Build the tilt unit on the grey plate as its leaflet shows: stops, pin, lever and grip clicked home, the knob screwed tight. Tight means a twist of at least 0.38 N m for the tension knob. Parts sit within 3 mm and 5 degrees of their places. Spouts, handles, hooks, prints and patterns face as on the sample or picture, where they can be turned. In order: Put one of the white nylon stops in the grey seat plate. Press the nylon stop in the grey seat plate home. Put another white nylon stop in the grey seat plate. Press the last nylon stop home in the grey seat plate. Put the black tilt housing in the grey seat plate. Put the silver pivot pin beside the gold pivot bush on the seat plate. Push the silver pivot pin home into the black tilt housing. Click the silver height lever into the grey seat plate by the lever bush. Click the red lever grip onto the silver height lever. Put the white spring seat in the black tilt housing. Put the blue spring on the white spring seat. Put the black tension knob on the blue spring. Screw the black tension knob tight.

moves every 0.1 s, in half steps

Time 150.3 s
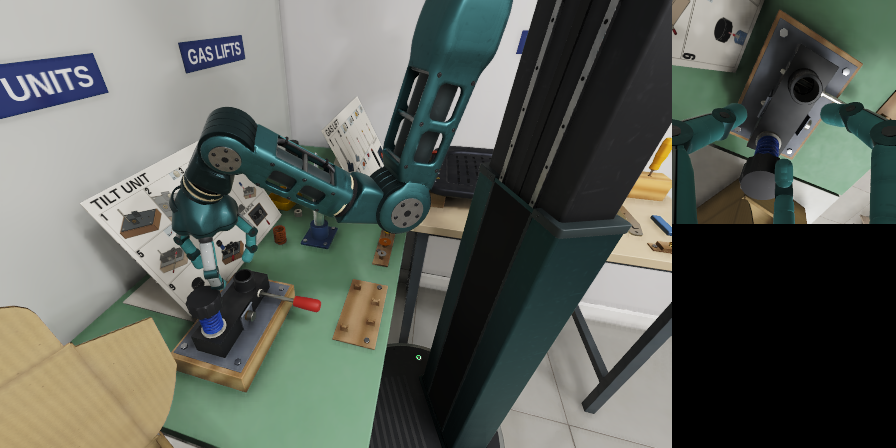C535 R447591352500600501596501471068t500453652i540523653m470517650e520564362

R504504455501490498500m491505502
R490504453498492499500m486508503
R486502465m481511504
R480502473m476514504
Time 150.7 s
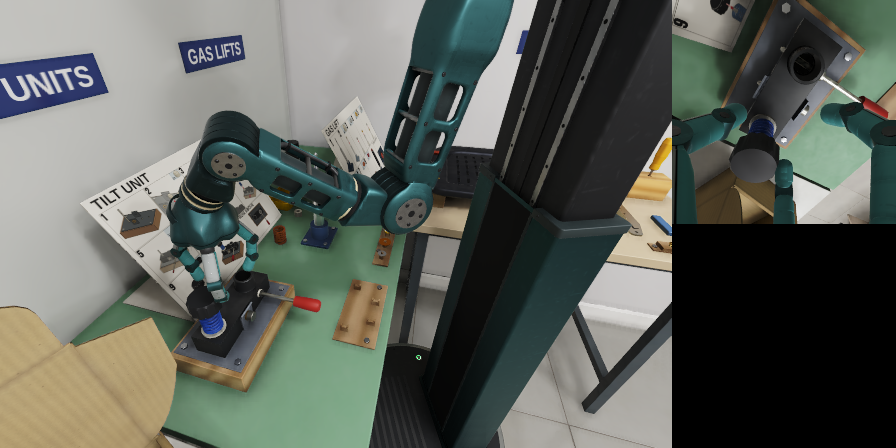C535 R449592347501600500597499477070t500453653i540523653m468519651e520564361

Rm481511502
hold
hold
Rm506496500
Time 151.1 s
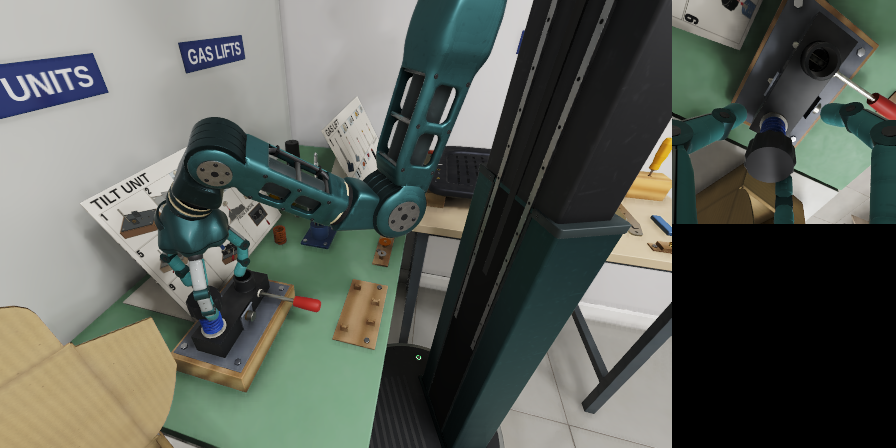C535 R446592345500600500597500475084t500453653i540523653m449529653e519564361

R507496505m509495500
R506496502m510494499
R504498501m511494499
Rm510494499
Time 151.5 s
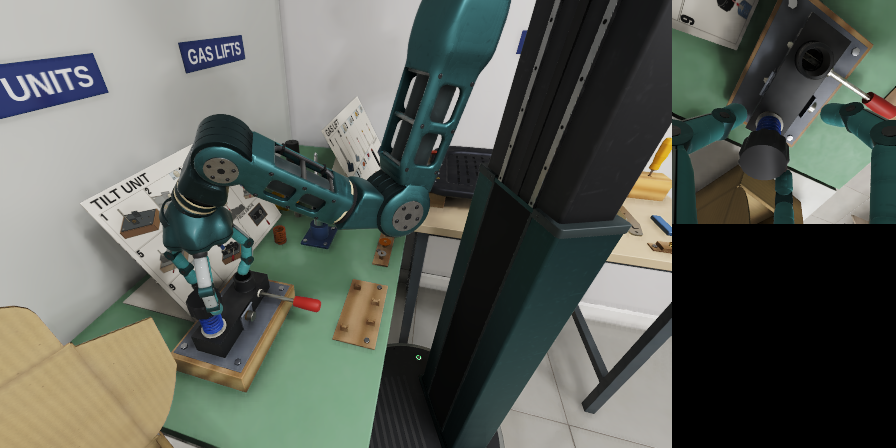C535 R447592345500600500597500475080t500453652i540523653m455526653e520564361

R500498504m510494499
Rm510494499
Rm511494498
Rm511494498
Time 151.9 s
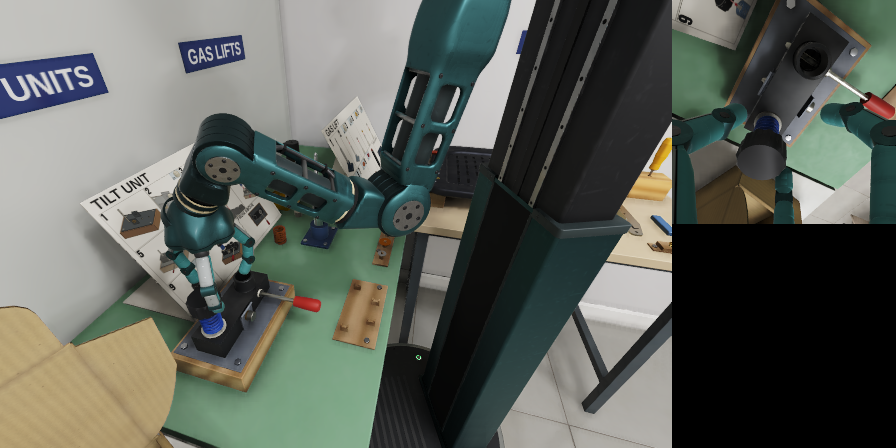C535 R448592345500600500597500475078t500453652i540523653m457525653e520564361

Rm511494498
R495498502m511494498
R482498497500498500500
R466498489499494502500m511494498
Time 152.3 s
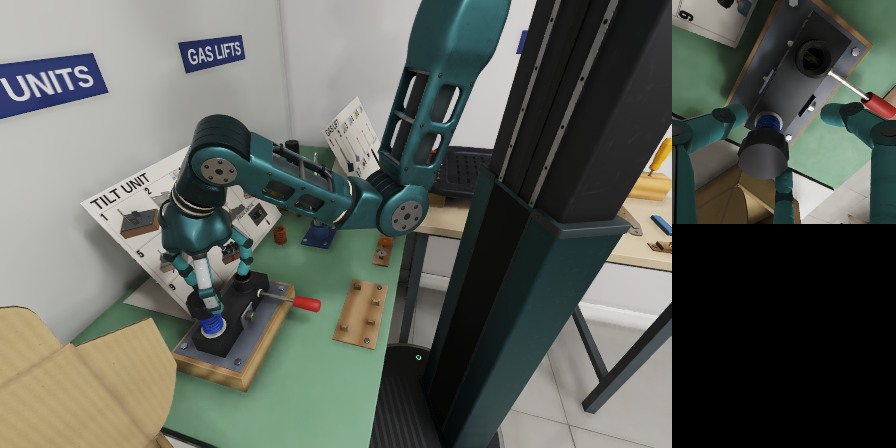C535 R447592344501600501597499478078t500453652i540523653m457525652e519564361

R453498489499494502500
R446498495499494502500m514492498
R446498512499494502500
R452498531500494500500m517490498
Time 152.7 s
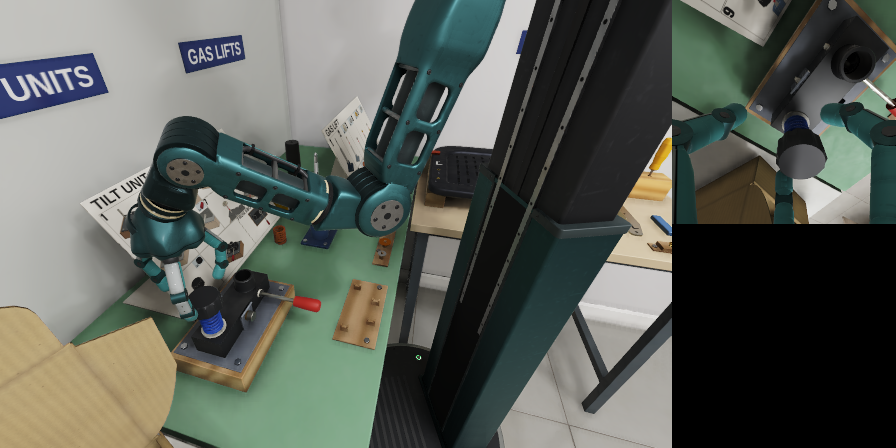C535 R436592342500600500599500483080t500453652i540523653m454526653e512562359

R472498545502492501500m518489497
R495500554502492501500m519489497
R521500551500490500500m515492497
R535498539500490500500m505497499
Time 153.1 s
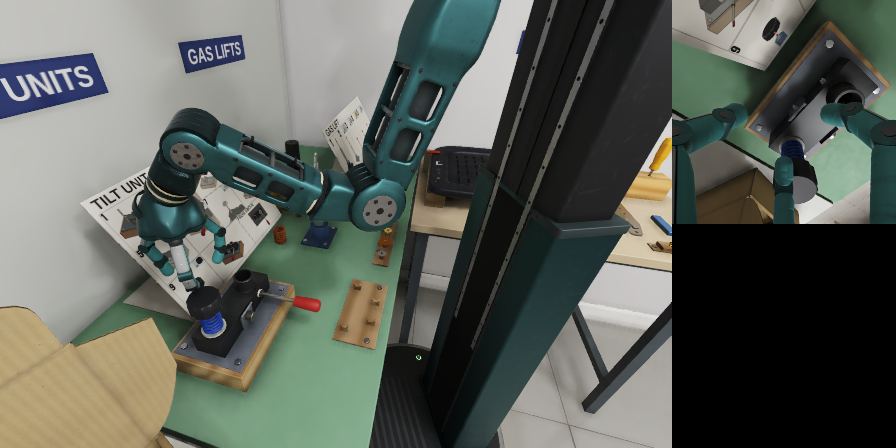C535 R434592352500600500599500487067t500453652i540523653m472516650e511562362

R537498520m492504502
R540502507m488507503
R538502491m488507502
R536502477m491505501
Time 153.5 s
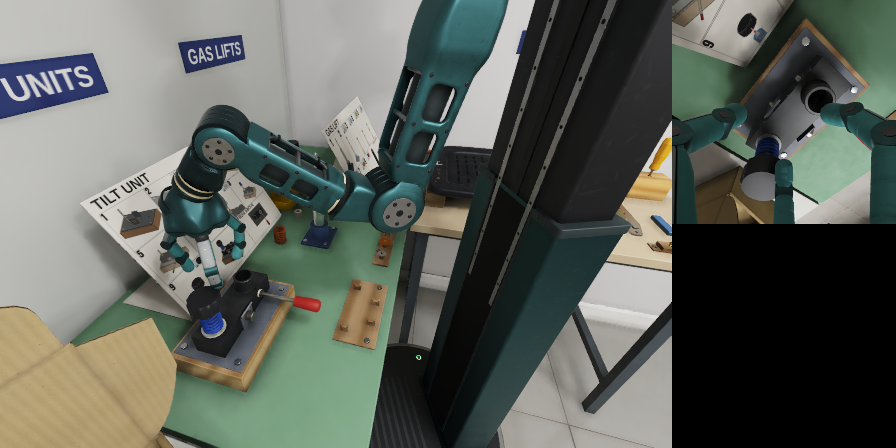C535 R444591353500600501599500490070t500453652i540523653m468519651e519564363

R525502462m490506501
R508502452m489506501
R483502453m489506501
R465500461m491505501
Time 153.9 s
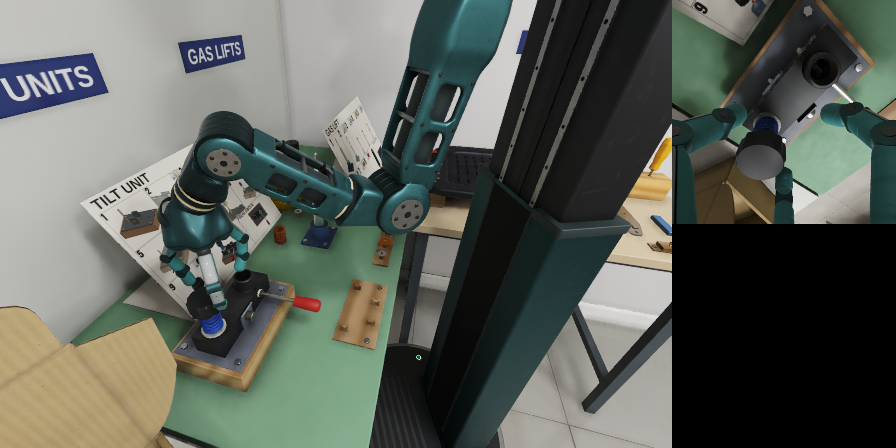C535 R446592345500600501600500491080t500453652i540523653m455526652e519564361

R454500474
R451502488m501499500
R453500506m505497500
R457500522m507496500
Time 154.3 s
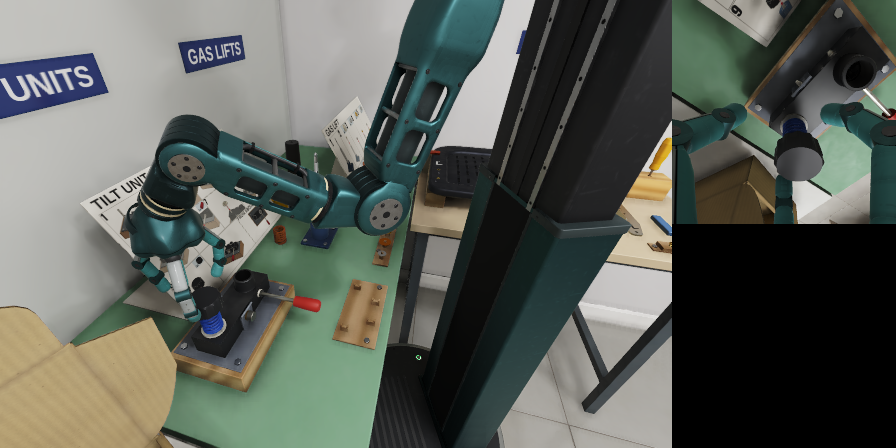C535 R436592343501600500600499490085t500453652i540523653m448530652e512562359

R471500536m511494500
R488500549m515491500
R512500554m520489500
R535502554m526485499
